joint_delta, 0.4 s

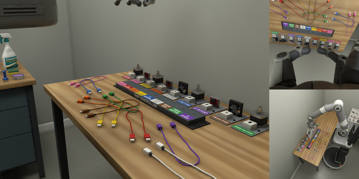R joints -1 18 7 112 -19 59 -96, 541 56 370, 0 -1 -100, 0 100 -1, 19, tips 0 -23 158, 30 125 157, 0 20 160, -30 125 157. Torso joints 974. Base. Camera -104 -749 378, 57 76 -31, 80 -60 -1

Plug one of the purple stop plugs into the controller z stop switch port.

R473469451603363366597499t500500500i500500500m500500500r500500500
